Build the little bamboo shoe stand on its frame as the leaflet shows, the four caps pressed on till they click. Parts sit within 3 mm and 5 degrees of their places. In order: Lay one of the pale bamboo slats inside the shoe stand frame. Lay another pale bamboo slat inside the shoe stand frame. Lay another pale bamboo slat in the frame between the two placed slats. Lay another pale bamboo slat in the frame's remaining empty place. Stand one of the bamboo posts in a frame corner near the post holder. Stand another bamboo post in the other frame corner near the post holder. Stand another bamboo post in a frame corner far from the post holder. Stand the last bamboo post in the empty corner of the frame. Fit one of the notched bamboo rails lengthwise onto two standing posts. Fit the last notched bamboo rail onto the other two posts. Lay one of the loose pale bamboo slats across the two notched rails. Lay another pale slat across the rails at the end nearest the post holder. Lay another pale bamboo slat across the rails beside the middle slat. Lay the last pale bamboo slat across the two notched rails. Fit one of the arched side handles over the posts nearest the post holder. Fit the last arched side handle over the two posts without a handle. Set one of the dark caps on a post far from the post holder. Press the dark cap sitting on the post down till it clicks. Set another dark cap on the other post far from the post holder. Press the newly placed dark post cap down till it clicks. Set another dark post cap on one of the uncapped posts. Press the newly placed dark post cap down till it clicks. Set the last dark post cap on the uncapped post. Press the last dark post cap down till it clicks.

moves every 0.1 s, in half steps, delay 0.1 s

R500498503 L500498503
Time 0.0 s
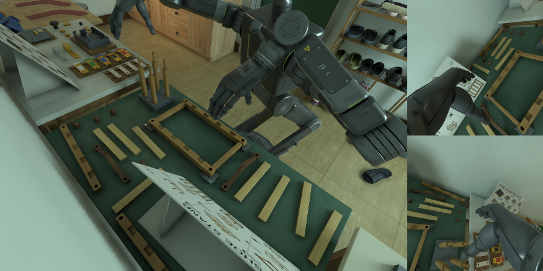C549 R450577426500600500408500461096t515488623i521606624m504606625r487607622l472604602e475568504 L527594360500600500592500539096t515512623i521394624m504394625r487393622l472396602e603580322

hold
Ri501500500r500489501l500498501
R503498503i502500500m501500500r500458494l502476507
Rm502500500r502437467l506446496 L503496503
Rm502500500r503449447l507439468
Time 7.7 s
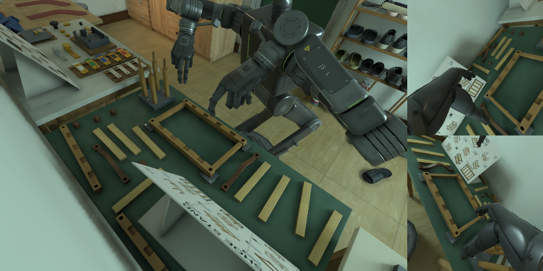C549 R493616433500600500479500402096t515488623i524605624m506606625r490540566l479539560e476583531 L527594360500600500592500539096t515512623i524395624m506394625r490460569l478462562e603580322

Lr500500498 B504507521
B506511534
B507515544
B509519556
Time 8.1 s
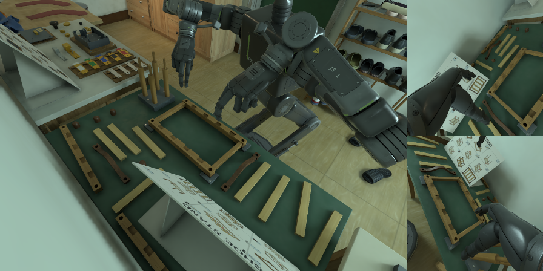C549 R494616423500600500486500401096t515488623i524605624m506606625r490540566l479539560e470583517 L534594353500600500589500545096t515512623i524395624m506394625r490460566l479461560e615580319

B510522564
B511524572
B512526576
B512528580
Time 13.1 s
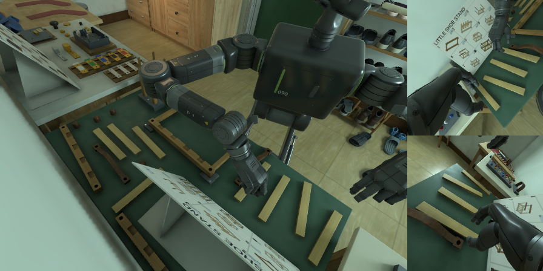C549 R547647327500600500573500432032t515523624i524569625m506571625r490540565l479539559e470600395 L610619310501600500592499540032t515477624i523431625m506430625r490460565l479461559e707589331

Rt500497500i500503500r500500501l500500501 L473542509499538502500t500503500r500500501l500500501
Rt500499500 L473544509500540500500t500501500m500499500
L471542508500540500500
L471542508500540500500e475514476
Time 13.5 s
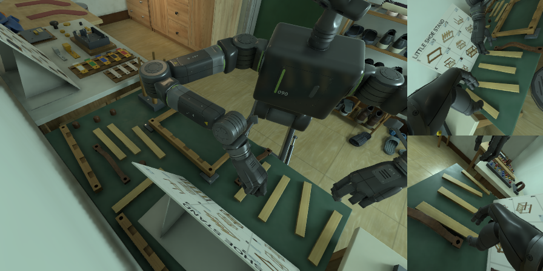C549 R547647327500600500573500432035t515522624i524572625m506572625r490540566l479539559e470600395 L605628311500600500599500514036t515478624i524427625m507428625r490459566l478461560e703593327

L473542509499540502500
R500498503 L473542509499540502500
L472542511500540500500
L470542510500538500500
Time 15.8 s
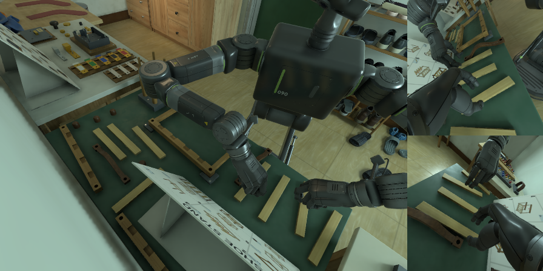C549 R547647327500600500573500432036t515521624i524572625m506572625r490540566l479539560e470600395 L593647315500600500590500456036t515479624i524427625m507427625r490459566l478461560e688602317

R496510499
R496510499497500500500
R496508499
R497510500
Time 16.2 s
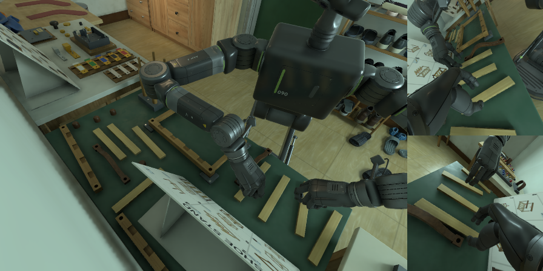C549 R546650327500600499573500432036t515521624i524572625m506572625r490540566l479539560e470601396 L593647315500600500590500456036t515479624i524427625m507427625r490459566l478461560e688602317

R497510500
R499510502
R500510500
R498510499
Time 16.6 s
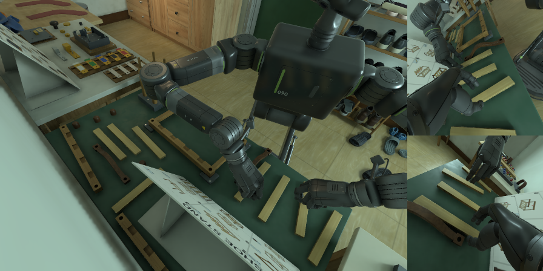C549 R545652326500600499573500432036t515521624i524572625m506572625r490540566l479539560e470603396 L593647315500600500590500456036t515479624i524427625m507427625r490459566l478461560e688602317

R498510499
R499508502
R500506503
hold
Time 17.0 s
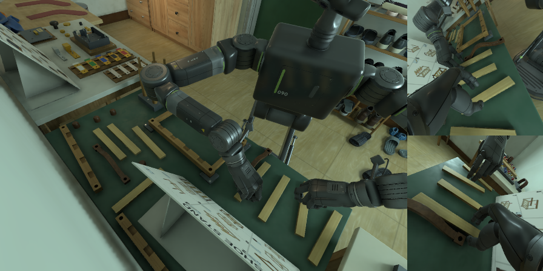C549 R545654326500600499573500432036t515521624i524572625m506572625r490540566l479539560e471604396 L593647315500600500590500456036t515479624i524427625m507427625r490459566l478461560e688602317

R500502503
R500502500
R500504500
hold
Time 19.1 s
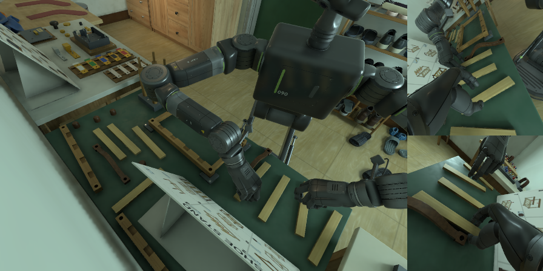C549 R545656326500600499573500432025t515526624i524567625m506565626r490540566l479539560e471604396 L593647315500600500590500456036t515479624i524427625m507427625r490459566l478461560e688602317

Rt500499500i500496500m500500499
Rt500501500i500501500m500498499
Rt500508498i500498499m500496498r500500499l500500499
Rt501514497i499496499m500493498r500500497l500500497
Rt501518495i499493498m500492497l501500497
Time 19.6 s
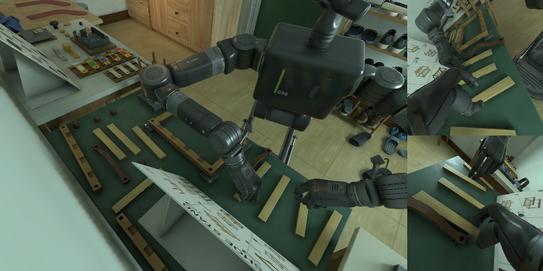C549 R545656326500600499573500432022t515527624i524564625m506564625r490540565l478539558e471604396 L593647315500600500590500456036t515479624i524427625m507427625r490459566l478461560e688602317

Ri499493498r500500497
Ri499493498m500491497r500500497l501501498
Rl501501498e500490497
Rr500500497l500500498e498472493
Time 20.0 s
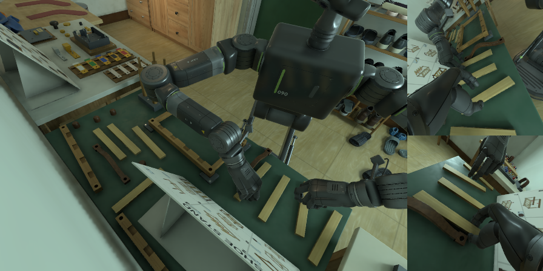C549 R545656326500600499573500432021t515528624i524564625m507564625r490540561l479540555e471604396 L593647315500600500590500456036t515479624i524427625m507427625r490459566l478461560e688602317

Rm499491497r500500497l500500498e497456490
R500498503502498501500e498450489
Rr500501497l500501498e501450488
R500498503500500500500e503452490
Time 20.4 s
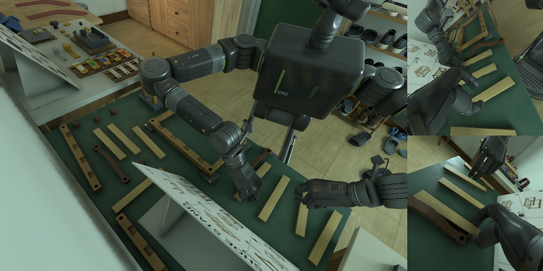C549 R545656326499600500574500433021t515528624i523564625m506564626r490540558l479540553e470595394 L593646315500600500590500456036t515479624i524427625m507427625r490459566l478461560e688602317

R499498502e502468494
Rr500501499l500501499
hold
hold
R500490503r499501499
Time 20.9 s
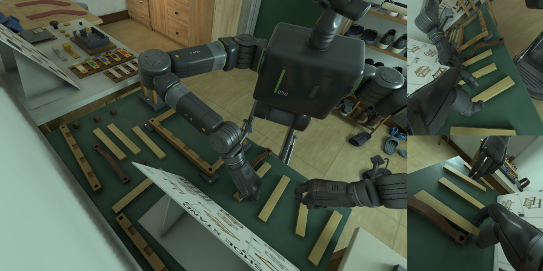C549 R545656326500600500574500432021t515528624i523564625m506564626r490541557l478542551e470590393 L593647315500600500590500456036t515479624i524427625m507427625r490459566l478461560e688602317

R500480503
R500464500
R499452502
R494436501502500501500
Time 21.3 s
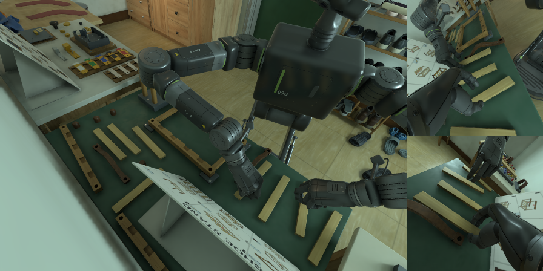C549 R545650326500600500573500432021t515528624i523564625m506564626r490542556l478542551e470588394 L593647315500600500590500456036t515479624i524427625m507427625r490459566l478461560e688602317

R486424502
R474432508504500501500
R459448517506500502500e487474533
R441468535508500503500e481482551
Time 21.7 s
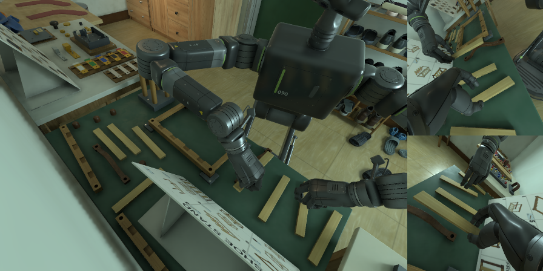C549 R540637328499600502573502432021t515528624i523564625m506564626r490542556l478542551e469582398 L593647315500600500590500456036t515479624i524427625m507427625r490459566l478461560e688602317

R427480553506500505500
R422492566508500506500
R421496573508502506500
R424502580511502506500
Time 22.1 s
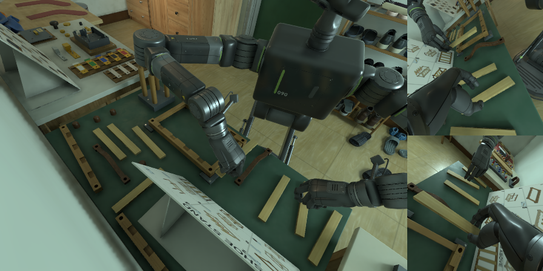C549 R525635340495600507573508432021t515528624i523564625m506564626r490542556l478542551e464582415 L592646315500600500590500456036t515479624i524427625m507427625r490459566l478461560e688603317

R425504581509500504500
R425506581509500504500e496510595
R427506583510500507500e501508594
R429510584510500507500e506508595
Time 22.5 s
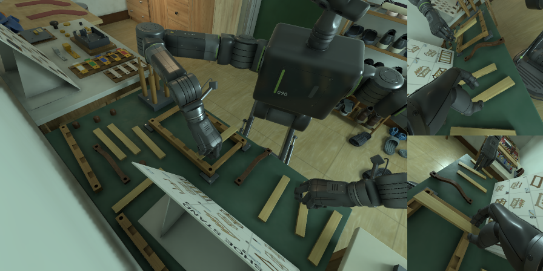C549 R509636356492599513572515432021t515528624i523564625m506564626r490542556l478542551e462585435 L592646315500600500590500456036t515479624i524427625m507427625r490459566l478461560e688602317

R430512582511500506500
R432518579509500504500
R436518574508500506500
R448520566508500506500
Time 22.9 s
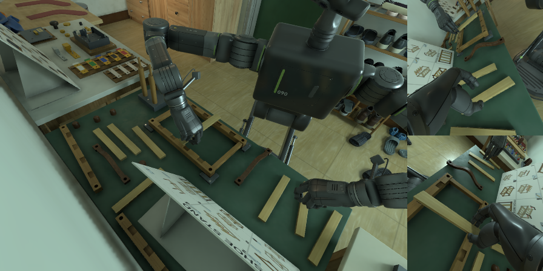C549 R495640373488598518572521433021t515528624i523564625m506563626r490542556l478542551e465588453 L592647315500600500590500456036t515479624i524427625m507427625r490459566l478461560e688603317

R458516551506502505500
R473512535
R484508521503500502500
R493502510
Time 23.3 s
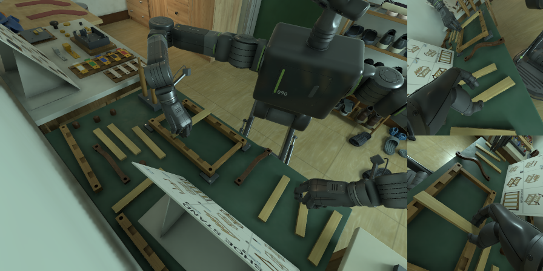C549 R488643381486597521571525434021t515528624i523564625m506563626r490542556l478542551e468590461 L592646315500600500590500456036t515479624i524427625m507427625r490459566l478461560e688603317

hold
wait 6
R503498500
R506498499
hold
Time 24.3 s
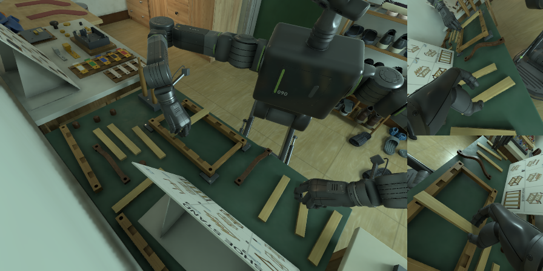C549 R488643381486597522571525434021t515528624i523564625m506563626r490542556l478542551e468590460 L592647315500600500590500456036t515479624i524427625m507427625r490459566l478461560e688603316

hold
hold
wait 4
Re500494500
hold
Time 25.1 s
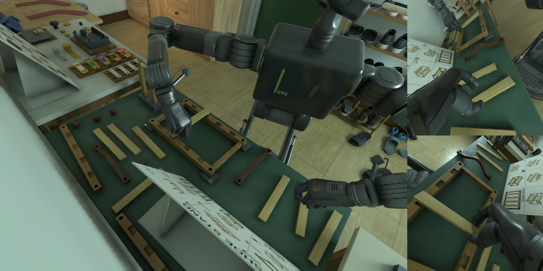C549 R488643381486597522571525434021t515528624i523564625m506563626r490542556l478542551e468590460 L592647315500600500590500456036t515479624i524427625m507427625r490459566l478461560e688602317

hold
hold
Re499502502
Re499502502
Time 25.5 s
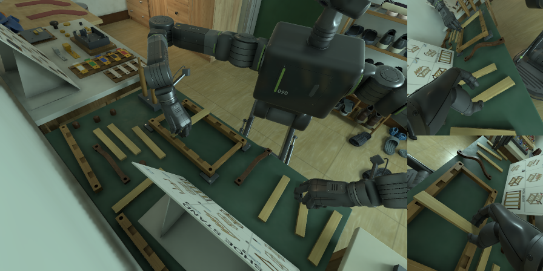C549 R488643381486597522571525434021t515528624i523564625m506563626r490542556l478542551e468589460 L592647315500600500590500456036t515479624i524427625m507427625r490459566l478461560e688602317

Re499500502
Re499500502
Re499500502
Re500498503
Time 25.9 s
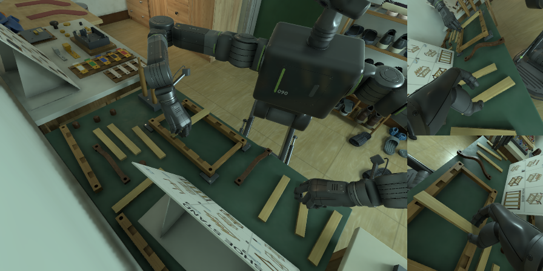C549 R488643381486597522571525434021t515528624i523564625m506563626r490542556l478542551e468590460 L592647315500600500590500456036t515479624i524427625m507427625r490459566l478461560e688602317

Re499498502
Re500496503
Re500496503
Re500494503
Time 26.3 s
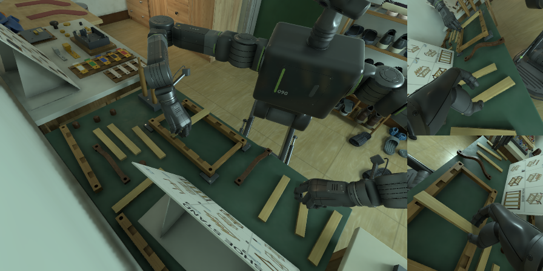C549 R488643381486597522571525434021t515528624i523564625m506563626r490542556l478542551e468589461 L592646315500600500590500456036t515479624i524427625m507427625r490459566l478461560e688602317

Re500496503
Re500496503
Re500496503
Re500496503
Re500496503
Re500496503
Re500496503
Re500496503
Rt500515496r500501500e500496503
Re500496503
Re500496503
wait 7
Re500494500
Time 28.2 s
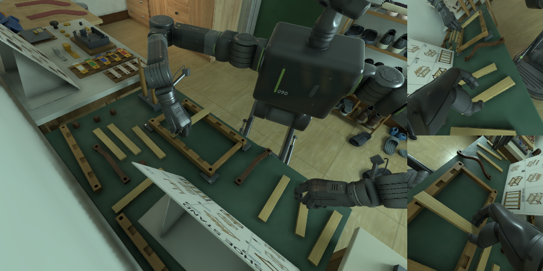C549 R488643381486597522571525434021t515528624i523564625m506563626r490543556l478542551e468589461 L592647315500600500590500456036t515479624i524427625m507427625r490459566l478461560e688602317

hold
hold
Re499502502
Re499502502
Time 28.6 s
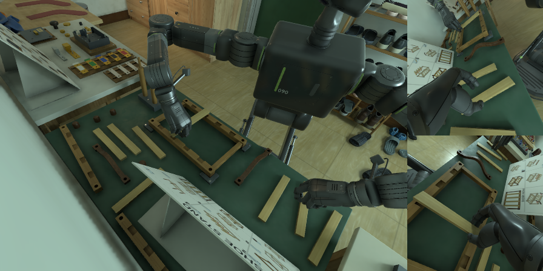C549 R488643381486597522571525434021t515528624i523564625m506563626r490543556l478542551e468588460 L592647315500600500590500456036t515479624i524427625m507427625r490459566l478461560e688602317

Re499502502
Re499500502
Re499500502
Re499500502
Re500498503
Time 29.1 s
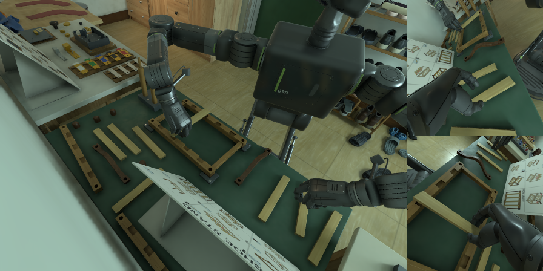C549 R488643381486597522571525434021t515528624i523564625m506563626r490543556l478542551e468589460 L592647315500600500590500456036t515479624i524427625m507427625r490459566l478461560e688602317

Re499498502
R502498501e499498502
Re500496503
Re500496503
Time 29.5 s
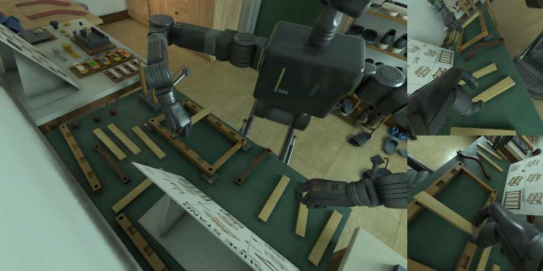C549 R488643381486597522571525434021t515528624i523564625m506563626r490543556l478542551e468588460 L592646315500600500590500456036t515479624i524427625m507427625r490459566l478461560e688602317

Re500494503
Re500496503
Re500496503
Re500496503
Re500496503
Re500496503
Re500496503
Re500496503
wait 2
R502498501
R502500501497498500500
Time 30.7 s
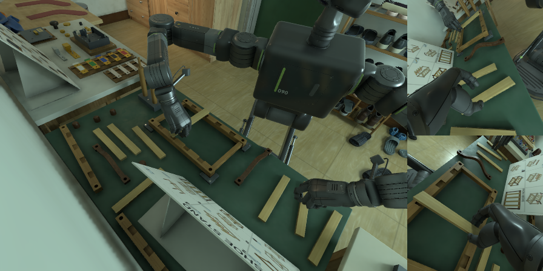C549 R488643381486597522571525434021t515528624i523564625m506563626r490543556l478542551e468588461 L592647315500600500590500456036t515479624i524427625m507427625r490459566l478461560e688602317

R503504502495498504500
R502506504494496505500
R502508504494496505500
R502510501495498504500
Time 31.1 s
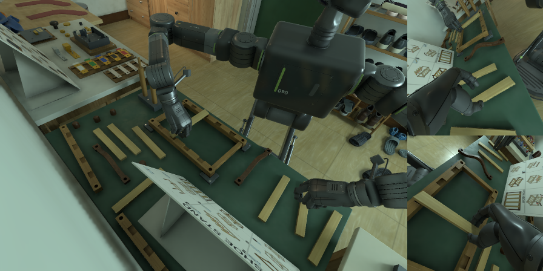C549 R488645381483597518571525435021t515528624i523564625m506563626r490543556l478542551e469588462 L592646315500600500590500456036t515479624i524427625m507427625r490459566l478461560e688602317

R504512501
R505510504500500500500
R507506508
R505506506504500498500
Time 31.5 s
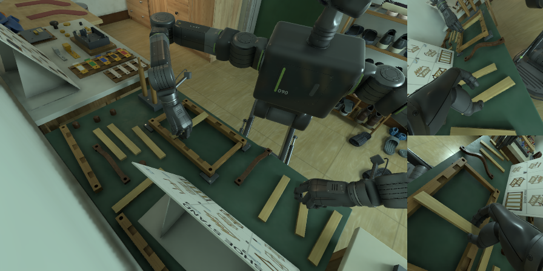C549 R489647382482597517571524434021t515528624i523564625m506563626r490543556l478542551e469587463 L592647315500600500590500456036t515479624i524427625m507427625r490459566l478461560e688602317

R503506502505500496500
R505502496501500496500
R506498495496498495500
R502498497490498490500
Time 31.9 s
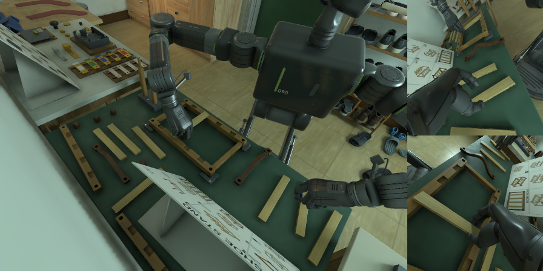C549 R489648381485597517572523435021t515527624i523564625m506563625r490543556l478542551e469588462 L592647315500600500590500456036t515479624i524427625m507427625r490459566l478461560e688602317

R500498500483498482500
R495500504479500479500
R494500505479502479500t500517495i500494498m500494497
R494502505485502483500
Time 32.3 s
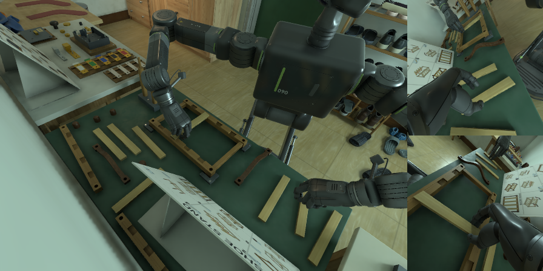C549 R489648381498600505574505433021t515527624i524563625m506563625r490543556l478542551e471586468 L592646315500600500590500456036t515479624i524427625m507427625r490459566l478461560e688602317

R496500505490502490500
R498500503
hold
Rt500515496m499491497
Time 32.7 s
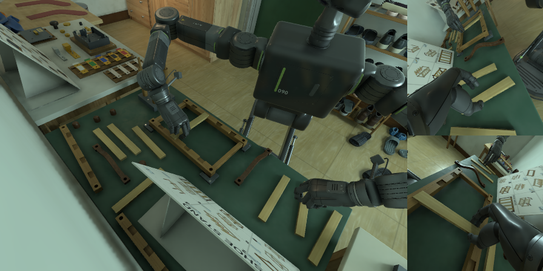C549 R489648382502600500574499433021t515528624i524564625m506564625r490543556l478542551e473585470 L592646315500600500590500456036t515479624i524427625m507427625r490459566l478461560e688602317

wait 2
Rt500508498i499496499m500496499 L502510501
Rt501500500i500499500m501500500 L503522500
Rt500499500i500501500m500501500 L501532498
Rt500498500i500502500m500501500 L501534498
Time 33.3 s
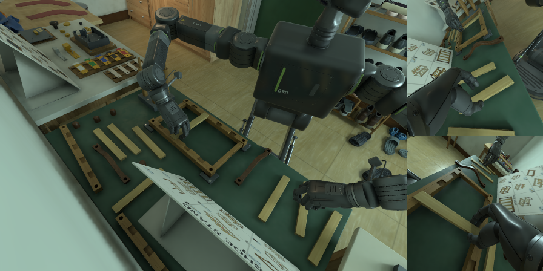C549 R488648382502600500574499433024t516527624i524565625m506565626r490543556l478542551e473585470 L593650315500600500590500456036t515479624i524427625m507427625r490459566l478461560e688603317

Rt500498500i500502500m500502500 L500530500
Rt500497500i500503500m500503500 L502520501t500498500i500503500m500503500
Rt500496500i500505500m500507499r500499502l501498502 L502512501t500495500i500505500m500505500
Rr500498506l500499503 L502506501i500505500
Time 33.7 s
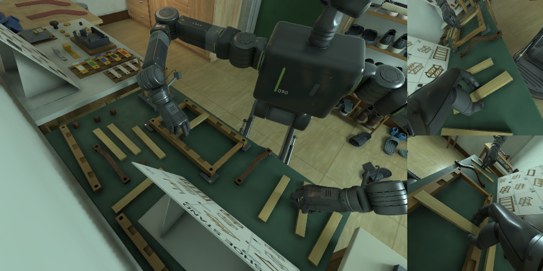C549 R488649382502600501574499433030t516524624i524569625m506569625r490542557l478541552e473586470 L593655315500600500590500456032t515477624i524430626m507430625r490459566l478461560e688606318

Rm500503500r500499505l500498506 Lt500496500i500505500m500505500
Rr500499503 Lt500497500i500505500m500505500
Rr500500502l500500503 Lt500497500i500505500m500505500
Rr500500502l501500502 Lt500501500i500506500m500501500
